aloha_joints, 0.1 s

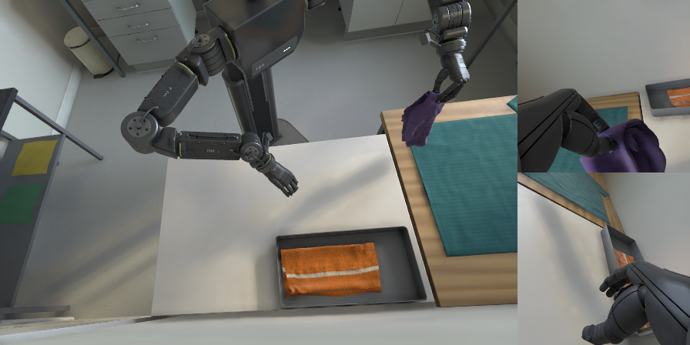R joints 95 72 -115 127 49 -46 52, 453 -231 125, 1 0 -100, 94 35 1, 50, tips 12 8 105, 18 70 105, 4 71 105, -11 71 103, -23 73 92. L joints 121 61 -123 102 95 -29 42, 588 226 293, 12 -44 -89, -98 9 -18, 2, tips 8 -27 105, 14 -42 105, 3 -43 107, -11 -40 103, -23 -40 92. Torso joints 731. Base. Camera 748 -417 959, -41 15 -90, 59 80 -13
[2.107, 1.068, -2.152, 1.779, 1.655, -0.511, 0.729, 0.03, 0.008, -0.027, 0.105, 0.014, -0.042, 0.105, 0.003, -0.043, 0.107, -0.011, -0.040, 0.103, -0.023, -0.040, 0.092, 1.663, 1.255, -2.008, 2.222, 0.853, -0.797, 0.908, 0.62, 0.012, 0.008, 0.105, 0.018, 0.070, 0.105, 0.004, 0.071, 0.105, -0.011, 0.071, 0.103, -0.023, 0.073, 0.092, 0.731, 0.000, 0.000, 0.000]

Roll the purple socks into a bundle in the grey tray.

[2.102, 1.060, -2.151, 1.771, 1.659, -0.510, 0.727, 0.00, 0.015, -0.052, 0.097, 0.016, -0.030, 0.101, 0.004, -0.035, 0.103, -0.011, -0.039, 0.102, -0.023, -0.041, 0.092, 1.662, 1.251, -2.009, 2.213, 0.858, -0.793, 0.904, 0.62, 0.013, 0.007, 0.105, 0.018, 0.071, 0.105, 0.004, 0.071, 0.105, -0.011, 0.071, 0.102, -0.023, 0.073, 0.091, 0.731, 0.023, 0.002, -0.071]
